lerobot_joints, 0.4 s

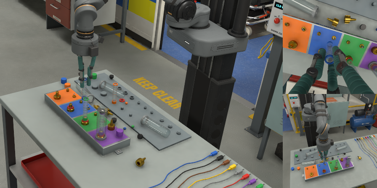R joints -29 25 49 83 -16 58 -80, 629 102 157, -2 0 -100, -93 37 2, 19. Torso joints 859. Base. Camera 1232 1496 990, -46 -74 -50, -87 48 9
{"j1.pos": -28.5, "j2.pos": 24.9, "j3.pos": 48.6, "j4.pos": 82.6, "j5.pos": -15.8, "j6.pos": 58.3, "j7.pos": -80.3, "grip.pos": 15, "t1.pos": 859.2, "forward.pos": 0.0, "left.pos": 0.0, "turn_left.pos": 0.0}

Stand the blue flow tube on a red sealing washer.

{"j1.pos": -22.0, "j2.pos": 17.6, "j3.pos": 56.8, "j4.pos": 64.4, "j5.pos": -19.2, "j6.pos": 69.5, "j7.pos": -83.2, "grip.pos": 12, "t1.pos": 859.2, "forward.pos": 0.0, "left.pos": 0.0, "turn_left.pos": 0.0}
